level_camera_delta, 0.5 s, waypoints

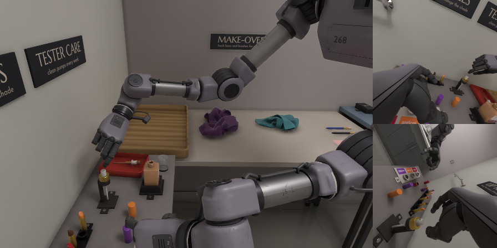R -239 409 605, -48 84 -24, 17 -18 -97, 18, tips 15 23 125, 23 70 126, 5 43 74, -11 40 66, -27 38 59. L -74 429 392, -22 57 79, 96 0 27, 46, tips 15 -4 124, 24 -88 126, 5 -43 74, -11 -40 66, -27 -38 59. Base. Camera 574, 1 43 90, 100 -2 0

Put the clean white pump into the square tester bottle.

R493537494500500500485t500510500i499489500m500500500r500500500l500500500 L500500500500500500501t500500500i500500500m500500499r500500500l500500500 B500500500
